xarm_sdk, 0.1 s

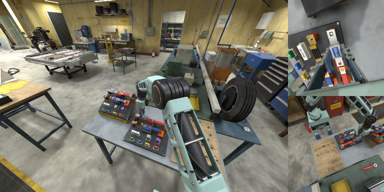R 505 386 90, 0 0 -100, 100 2 0, 29. Base. Camera 2 168 691, 75 30 -59, 37 -93 0
arm.set_servo_cartesian([504.8, 386.1, 90.2, 179.8, 0.2, 91.1])
arm.set_gripper_position(178)
base.move(0.0, 0.0, 0.0)

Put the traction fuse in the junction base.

arm.set_servo_cartesian([504.8, 386.1, 88.2, 179.5, 0.4, 91.1])
arm.set_gripper_position(2)
base.move(0.0, 0.1, 0.0)
